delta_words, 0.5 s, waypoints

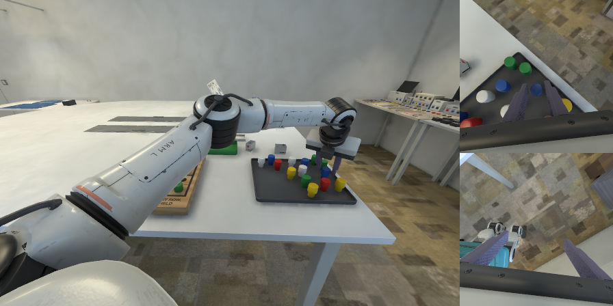R 422 100 -146, 0 100 0, 71 0 -70, 128. L 343 331 509, 32 87 38, 77 0 -64, 38. Base. Head 45 28. Camera 375, 0 46 89, 100 0 0

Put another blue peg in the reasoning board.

R left 1 L up 5 tipaway 0 close 21 B500500500
